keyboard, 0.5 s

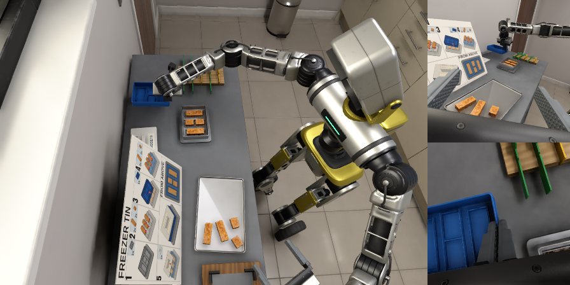R -118 943 760, -3 85 52, 100 0 5, 2. L 229 808 96, -54 7 84, 84 8 54, 110. Base. Camera 1028, 7 87 48, 100 -8 0

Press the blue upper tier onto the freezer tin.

R> d26 r7 s16 q21 x2
